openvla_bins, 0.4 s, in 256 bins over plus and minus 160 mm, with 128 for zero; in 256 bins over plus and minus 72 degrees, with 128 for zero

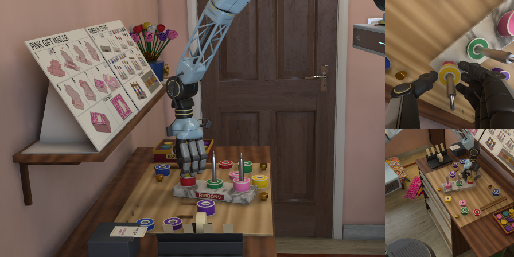R -18 133 1810, 6 98 21, 45 16 -88, 52, tips 0 -39 176, 30 27 177, 0 36 179, -30 27 177. Camera 680, -4 -97 -25

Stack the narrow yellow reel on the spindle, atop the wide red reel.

128 113 123 128 128 128 98 128 125 128 128 132 128 128 132 128 128 132 128
